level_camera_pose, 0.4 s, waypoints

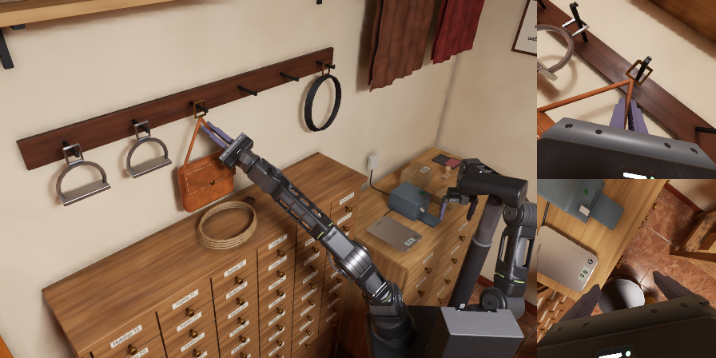R 819 1157 1421, 0 100 0, 100 0 -5, 110. L -193 588 1165, -76 -46 46, 64 -48 60, 9. Camera 2225, 0 56 83, 100 0 0
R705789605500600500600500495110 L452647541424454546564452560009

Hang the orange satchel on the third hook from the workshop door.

L451649541424454546564453560000
